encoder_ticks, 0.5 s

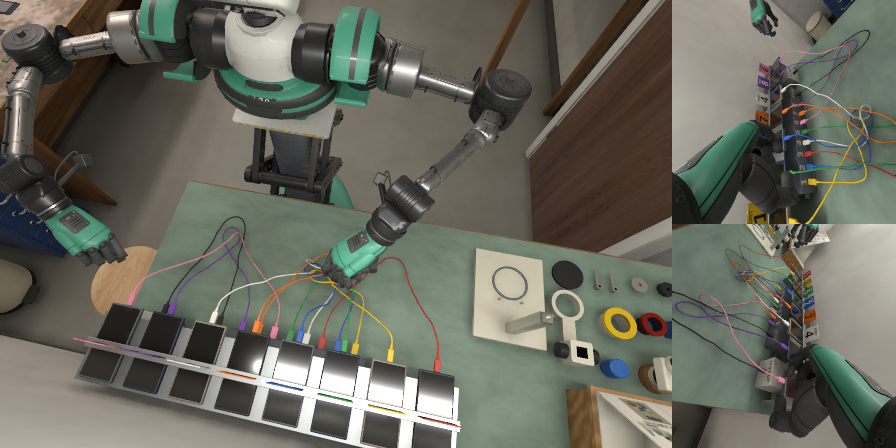R joints 94 72 -87 103 107 -53 -52, 526 -249 201, 28 -6 -96, 30 96 2, 18, tips 17 24 107, 17 69 108, 7 44 74, -10 41 65, -21 39 59. L joints 77 85 -65 119 96 -55 -40, 477 282 231, 34 15 -93, -41 91 0, 17, tips 17 -25 106, 17 -69 107, 6 -44 74, -10 -40 66, -22 -40 59. Torso joints 264. Base. Camera 670 292 909, -41 -9 -91, -20 98 0
3120,2862,1057,3223,3265,1443,1456,18,17,24,107,17,69,108,7,44,74,-10,41,65,-21,39,59,2925,3014,1313,3402,3144,1426,1590,17,17,-25,106,17,-69,107,6,-44,74,-10,-40,66,-22,-40,59,264,0,0,2048

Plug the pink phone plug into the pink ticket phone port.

3149,2993,1075,3381,3148,1453,1596,18,17,24,107,17,69,108,7,44,74,-10,40,65,-21,39,59,2925,3013,1313,3401,3143,1426,1590,17,17,-25,106,17,-69,107,6,-44,74,-10,-41,66,-22,-40,59,264,0,0,2048
